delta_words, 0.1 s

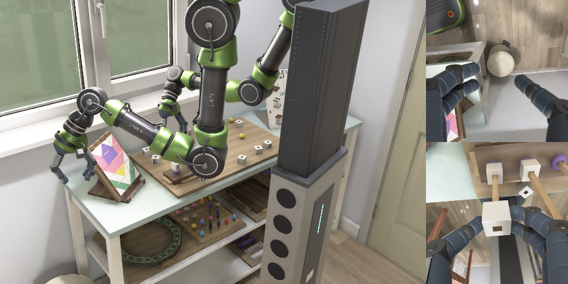R -120 863 1556, 24 93 -29, 77 0 64, 27, tips 0 -22 145, 12 22 146, -12 22 147. L -371 737 1078, 0 100 0, -88 0 -47, 43, tips 0 31 145, 12 -30 146, -12 -30 146. Base. Camera 1075, 2 49 87, 100 -3 0

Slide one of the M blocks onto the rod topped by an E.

R down 10 tipaway 0 close 15t500508498i500494498m500492498 L right 0 open 1t500500501i500501500m500501500 B500500500
